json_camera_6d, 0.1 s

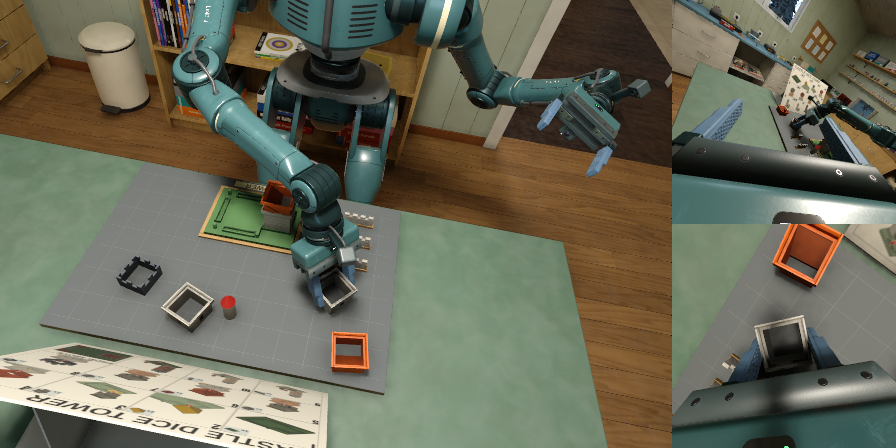R -4 116 776, 13 81 57, -77 44 -46, 59. L 411 -137 767, -59 63 -50, -73 -69 0, 110. Base. Camera 1520, 10 -63 -77
{"right": {"position": [-0.004, 0.116, 0.776], "rotation": [0.624, 0.380, -0.682, -0.771, 0.442, -0.459], "gripper": 0.059}, "left": {"position": [0.411, -0.137, 0.767], "rotation": [0.346, -0.363, -0.865, -0.727, -0.686, -0.003], "gripper": 0.110}, "base": [0.000, 0.000, 0.000]}

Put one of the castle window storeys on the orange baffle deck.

{"right": {"position": [-0.002, 0.098, 0.756], "rotation": [0.602, 0.393, -0.695, -0.790, 0.422, -0.445], "gripper": 0.053}, "left": {"position": [0.411, -0.137, 0.767], "rotation": [0.346, -0.363, -0.865, -0.727, -0.686, -0.003], "gripper": 0.110}, "base": [0.000, 0.000, 0.000]}
